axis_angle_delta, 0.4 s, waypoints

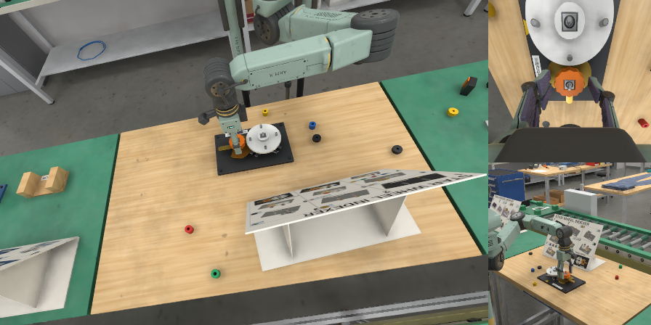R 573 -195 68, 0 -1 -100, 100 0 0, 65. Base. Camera 1009 -138 674, -50 -6 -86, 13 98 -14

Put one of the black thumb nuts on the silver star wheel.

position: 0.3 1.0 3.9; rotation: 0.03 0.05 1.00 0.5
